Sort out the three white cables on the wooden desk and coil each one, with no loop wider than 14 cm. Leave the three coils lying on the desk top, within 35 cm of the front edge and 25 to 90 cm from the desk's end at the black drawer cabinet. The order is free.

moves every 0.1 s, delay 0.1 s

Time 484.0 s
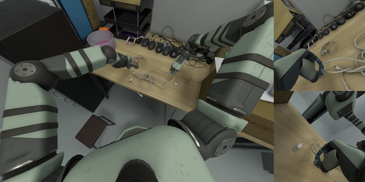C561 R559617347490599504435496424000t514533591i516545592m505538553r491536547e576528308 L488617361515598512492513401000t514469591i516457592m505462553r492464547e426552289

R502489498500502500500 L473498505502498503500
R501489498500502500500 L473499505502498503500
R502490498500502500500 L473499506502497504500
R502490498500502500500 L474499506502497504500
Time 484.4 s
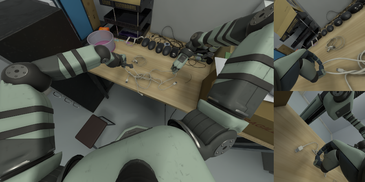C561 R560614347490599504433496426000t514533591i516545592m505538553r491536547e578526307 L478617363510598515494516401000t514469591i516457592m505462553r492464547e422552287

R502490498 L474499507502497503500
R502490498500502500500 L474500508502497502500
R502490498 L474500508501497502500
R502489498500502500500 L475500508501497502500
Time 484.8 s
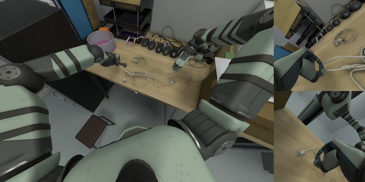C561 R561609346490599504430496428000t514533591i516545592m505538553r491536547e580524304 L466617367504598518498518402000t514469591i516457592m505462553r492464547e418552285

R502490498500502500500 L475500508502497502500
R502491498500502500500 L474500509502497502500
R501494498 L475500509501497502500
L476500508501497501500
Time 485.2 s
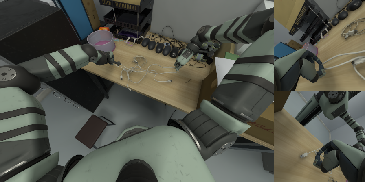C561 R562606346490599504429496430000t514533591i516545592m505538553r491536547e581523301 L455617372501598520502520402000t514469591i516457592m505462553r492464547e415552285

L484500504
hold
hold
L500499499500500501500
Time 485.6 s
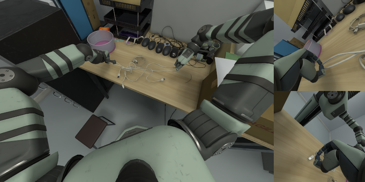C561 R562606346490599504429496430000t514533591i516545592m505538553r491536547e581523301 L450617374500598521504521402000t514469591i516457592m505462553r492464547e414553284

L500499499
hold
hold
hold
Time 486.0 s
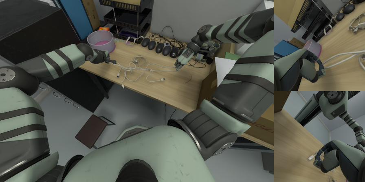C561 R562606346490599504429496430000t514533591i516545592m505538553r491536547e581523301 L450617374499598520503520402000t514469591i516457592m505462553r492464547e415553284

hold
hold
R500496499500501500500 L492499502501499500500e497506500
R500494499 L484499505
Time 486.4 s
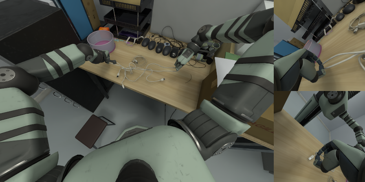C561 R562606346490599504429496430000t514533591i516545592m505538553r491536547e581523301 L450617374499598520503520402000t514469591i516457592m505462553r492464547e415552284

R500494499500502500500t502509495i502492495 L480500506502498500500
R501495499500502501500t501508495 L480500505502498500500
R501495499499502501500 L480500505502498500500i503514489
R501494499 L481499506
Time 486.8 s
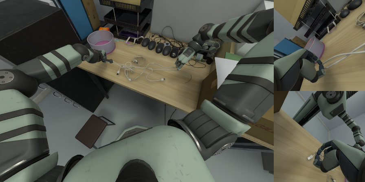C561 R563604346489599504427495432000t516533592i519545592m505538553r491536547e583523300 L442617377498597523506523403000t514469591i516457592m505462553r492464547e411555283

R500494499500501501500i498493496 L481499506501498500500
R500494499500502501500 L480499506502498500500
R501494498 L481499505502498500500
R501494498499502500500 L483499505502498500500
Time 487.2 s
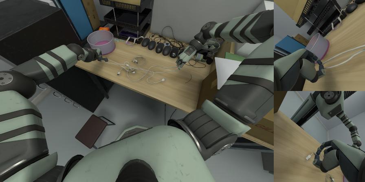C561 R563602346488599504425493434000t516533591i518545592m505538553r491536547e584523299 L435617380498597524508525403000t514469591i516457592m505462553r492464547e410555283

L490499503
L496499501
hold
hold
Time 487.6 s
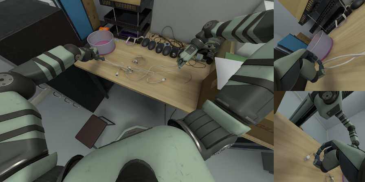C561 R563601346488599503424493435000t515533591i518545592m505538553r491536547e585523298 L430617382497597526510526404000t514469591i516457592m505462553r492464547e410556282

L500499498
R499499499
hold
hold
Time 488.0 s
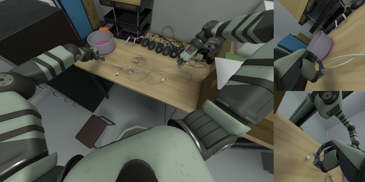C561 R563601346488599503424493435000t515533591i518545592m505538553r491536547e585523298 L430617382497597526510526404000t514469591i516457592m505462553r492464547e410556282

hold
hold
hold
R500497500500507500500 L497499498
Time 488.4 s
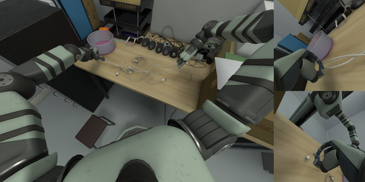C561 R563601346488599503424493435000t515533591i518545592m505538553r491536547e585523298 L430617382497597526510526404000t514469591i516457592m505462553r492464547e410556282

R501496502499515499500 L494500498
R502495503498518499500 L493499497
R501494503498518499500e513503490 L493499497501499500500
R501495504498518499500e513503489 L493499497
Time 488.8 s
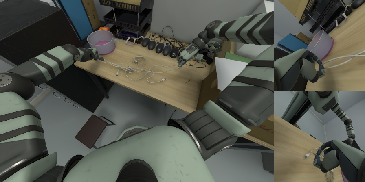C561 R564599348490599503412492453000t515533591i518545592m505538553r491536547e590523294 L428617381497596526510526404000t514469591i516457592m505462553r492464547e408556281

R501495503498518499500 L494500497
R501495503498518499500 L494500498
R501495504498518498500 L494499498501499500500
R501495504498518498500e502497493 L493499498
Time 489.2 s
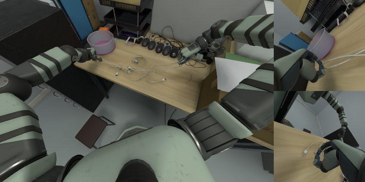C561 R564598349491600502404492475000t515533591i518545592m505538553r491536547e593524290 L426618381497596527511527404000t514469591i516457592m505462553r492464547e407556281

R501494503498519499500e495492496 L493499497
R501494503498518500500e490490498 L493499497
R501493503499518500500e489489499 L494499498501499500500
R503491503500518502500e489490498 L494500498
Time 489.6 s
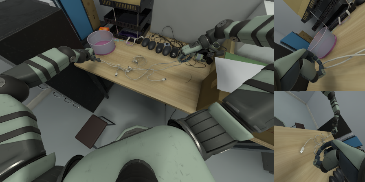C561 R565596352494600501400494505000t515533591i518545592m505538553r491536547e591519287 L423617380497596528512528405000t514469591i516457592m505462553r492464547e405556280

R504489503502518504500e489491498 L493500497
R505488503502517506500e490492498 L493499497
R505486503503517506500e491492499 L494498497501499500500
R505487502503517506500e490491498 L494499498
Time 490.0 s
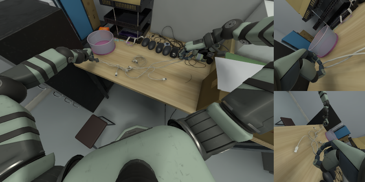C561 R567591354488599505406487531000t515533591i518545592m505538553r491536547e586515286 L420617380496596528513528405000t514469591i516457592m505462553r492464547e404556278

R505487502502517506500e489492498 L493500498
R506486503502517506500e489492497 L493500498501500500500
R506485503503517506500e488492497 L493500497
R506484502504517506500e487491496 L493499497501499500500
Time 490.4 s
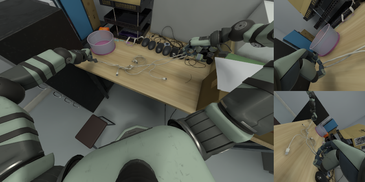C561 R569586356482598513418478553000t515533591i518545592m505538553r491536547e581511284 L418618379496596529513530405000t514469591i516457592m505462553r492464547e402557277

R507482501505516506500e486491496 L493499497
R508478501507515507500e487492496 L494499497
R509475501508514508500e488493497 L494499498
R510473501509514508500e488493496 L493499498501499500500
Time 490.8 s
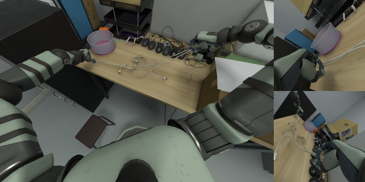C561 R573577357477594526435466568000t515533591i518545592m505538553r491536547e576507282 L415618379496595530514530406000t514469591i516457592m505462553r492464547e401557276

R510473500509514507500e488493496 L493500498
R510472500509513507500e487493496 L496500498
R509474500509512507500e489495497
R506483500506508504500e492497498
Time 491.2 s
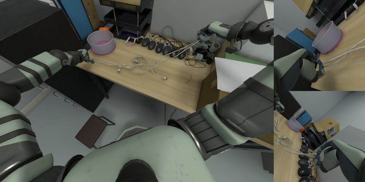C561 R577566359474587542454450574000t515533591i518545592m505538553r491536547e571504279 L413618379495595530515531406000t514469591i516457592m505462553r492464547e400557276

hold
hold
hold
hold
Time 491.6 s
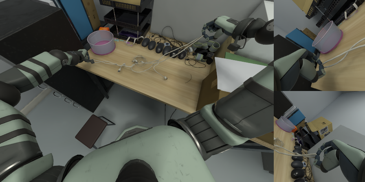C561 R578563359474585547459447574000t515533591i518545592m505538553r491536547e570504279 L413618379495595530515531406000t514469591i516457592m505462553r492464547e400557276

hold
hold
hold
hold
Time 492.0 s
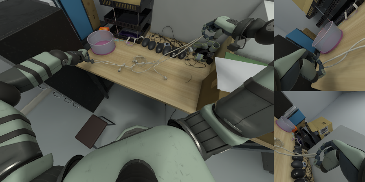C561 R578563359474585547458447574000t515533591i518545592m505538553r491536547e570504279 L413618379495595530515531406000t514469591i516457592m505462553r492464547e400557276

hold
hold
hold
hold
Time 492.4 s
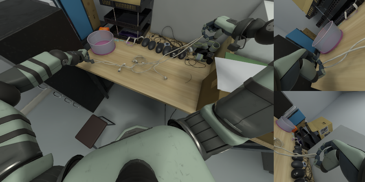C561 R578563359474585547458447574000t515533591i518545592m505538553r491536547e570504279 L413618379495595530515531406000t514469591i516457592m505462553r492464547e400557276

hold
hold
hold
hold
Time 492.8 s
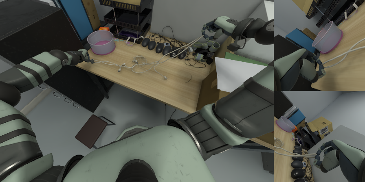C561 R578563359474585547458447574000t515533591i518545592m505538553r491536547e570504279 L413618379495595530515531406000t514469591i516457592m505462553r492464547e400557276

hold
hold
hold
hold
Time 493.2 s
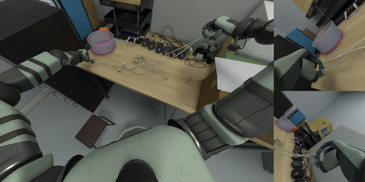C561 R578563359474585547458447574000t515533591i518545592m505538553r491536547e570504279 L413618379495595530515531406000t514469591i516457592m505462553r492464547e400557276

hold
hold
hold
hold
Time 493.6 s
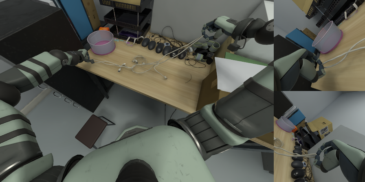C561 R578563359474585547458447574000t515533591i518545592m505538553r491536547e570504279 L413618379495595530515531406000t514469591i516457592m505462553r492464547e400557276

hold
hold
hold
hold
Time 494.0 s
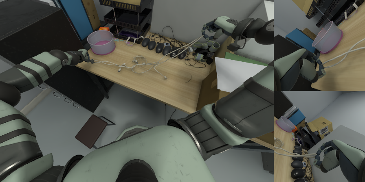C561 R578563359474585547458447574000t515533591i518545592m505538553r491536547e570504279 L413618379495595530515531406000t514469591i516457592m505462553r492464547e400557276

hold
hold
R502488499498505497500 L499499497
R505478500496509494500 L498499496
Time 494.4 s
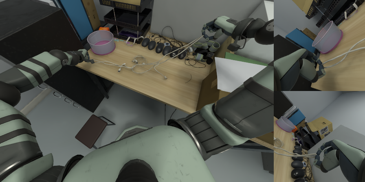C561 R578563359475585546459447574000t515533591i518545592m505538553r491536547e567503278 L413618379495595530515531406000t514469591i516457592m505462553r492464547e400557276

R505472499496511492500e462490498 L496499495
R505472499496511492500e459494503 L496499495
R505473500496512491500e460497502 L497499496
R506475500496513491500e461500502 L498500496
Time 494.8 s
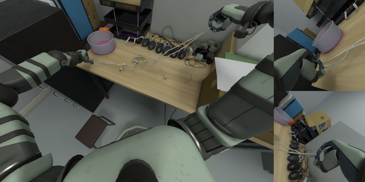C561 R582551359492590543466457584000t515533591i518545592m505538553r491536547e551500277 L413618377496595531515531406000t514469591i516457592m505462553r492464547e399557275

R506474499496514491500e461502505 L498499495
R506474498497514491500e464504504 L498499495
R506474498497514491500e469504502 L498499496
R506474498497513492500e472506505 L498500496
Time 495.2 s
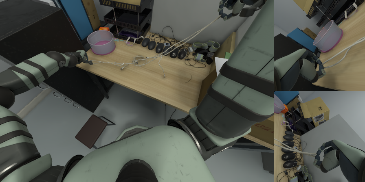C561 R585542359510592539477464591000t515533591i518545592m505538553r491536547e539500278 L412617376496595531515531406000t514469591i516457592m505462553r492464547e398556273

R507473498496513492500e475508510 L498499496
R507474498496514492500e479508509 L498500495
R507474498496514492500 L498499496
R507474497497513492500 L498499496
